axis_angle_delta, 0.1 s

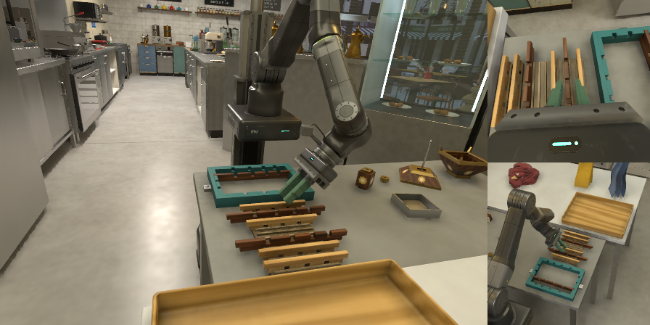R 617 -111 50, 0 -66 -75, -100 1 0, 23. Base. Camera 1187 -381 396, -89 24 -39, 24 97 6

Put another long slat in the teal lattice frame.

position: 0.5 0.2 -0.4; rotation: 0.26 -0.81 0.52 0.3
base: 0.0 0.0 0.0
